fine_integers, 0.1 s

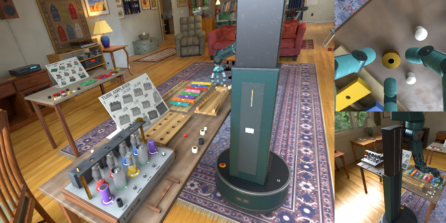R 290 344 35, 0 -1 -100, -91 -41 0, 45, tips 0 -30 152, 27 15 152, -27 15 152. Base. Camera -1268 -171 627, 74 50 -45, 51 -85 -12
28985,34400,3471,26326,-17028,43,4464,0,-3033,15244,2652,1531,15244,-2677,1546,15245,0,0,0

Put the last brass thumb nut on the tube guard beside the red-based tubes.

29050,34511,3286,26299,-17058,42,4486,0,-3038,15176,2661,1505,15249,-2713,1505,15240,4,0,2
